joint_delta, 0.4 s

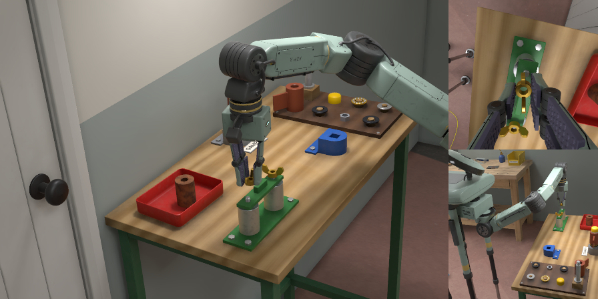R joints -3 118 -80 79 -63 104 -20, 579 397 142, 0 0 -100, 95 32 0, 19. Torso joints 554. Base. Camera -223 1352 867, 59 -65 -47, -76 -64 -7

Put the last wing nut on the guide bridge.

R493484484512486478515481 B500500500
